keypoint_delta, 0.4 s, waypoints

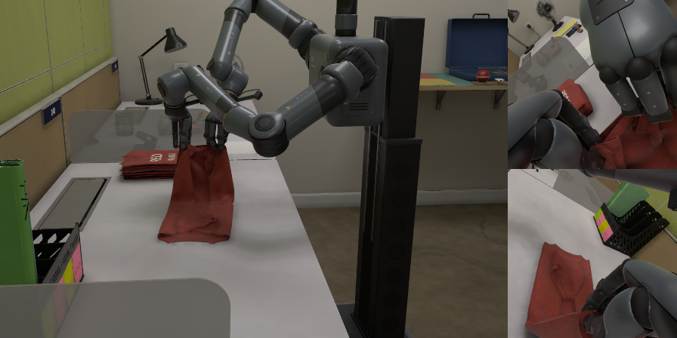R -100 436 1692, -4 100 -8, -45 -8 -89, 0, tips 16 46 120, 24 58 125, 6 58 124, -13 52 120. L -211 434 1688, 0 100 -5, -1 -5 -100, 0, tips 15 -38 123, 24 -52 125, 6 -52 124, -13 -48 121. Base. Camera 1364, 0 29 96, 100 0 0

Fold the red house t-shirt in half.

R498485459501499499501499499t505524487i498480491m500490496r500500500 L499485458500499499500499499t506466482i498524488m500511494r500499500 B500500500
